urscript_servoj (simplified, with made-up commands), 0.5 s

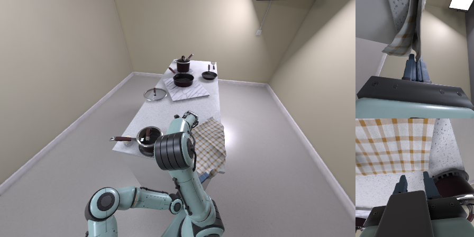R joints -47 31 -106 112 44 54 102, 307 -425 993, 26 0 -97, -2 100 0, 41. L joints -24 78 37 123 -36 -45 -134, 64 -360 923, -19 -98 -11, -2 -11 99, 5. Torso joints 332. Camera 10 -61 1623, 48 -54 -69, -75 -67 0
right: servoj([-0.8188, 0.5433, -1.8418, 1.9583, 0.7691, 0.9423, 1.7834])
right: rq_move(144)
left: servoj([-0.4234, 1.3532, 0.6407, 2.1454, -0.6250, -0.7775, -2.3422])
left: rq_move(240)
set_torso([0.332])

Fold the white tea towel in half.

right: servoj([-0.7536, 0.4269, -1.7031, 1.9286, 0.6369, 0.9438, 1.4813])
left: rq_move(255)
